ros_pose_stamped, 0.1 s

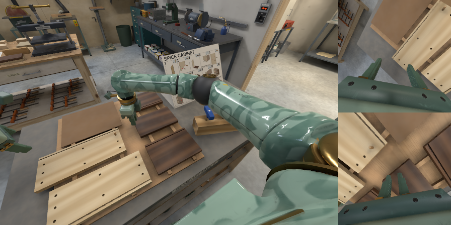R 556 -99 948, 0 0 -100, 87 -50 0, 18. L 549 251 1063, 38 0 -93, -85 -41 -34, 70. Base. Head -30 45. Camera 128 -41 1403, 61 -35 -71, -50 -87 0
right_pose: {position: {x: 0.5563, y: -0.0992, z: 0.9476}, orientation: {x: -0.865, y: -0.502, z: 0.000, w: 0.002}}
right_gripper: {position: 0.0180}
left_pose: {position: {x: 0.5490, y: 0.2512, z: 1.0628}, orientation: {x: -0.824, y: 0.533, z: -0.162, w: 0.104}}
left_gripper: {position: 0.0700}
base: {forward: 0.0000, left: 0.0000, turn_left: 0.000}
head: {pan: -0.525, tilt: 0.786}

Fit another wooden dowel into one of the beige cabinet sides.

right_pose: {position: {x: 0.5531, y: -0.1536, z: 0.9501}, orientation: {x: -0.860, y: -0.510, z: 0.000, w: 0.002}}
left_pose: {position: {x: 0.5489, y: 0.2513, z: 1.0628}, orientation: {x: -0.824, y: 0.533, z: -0.161, w: 0.104}}
base: {forward: 0.0001, left: 0.0002, turn_left: 0.000}
head: {pan: -0.522, tilt: 0.785}
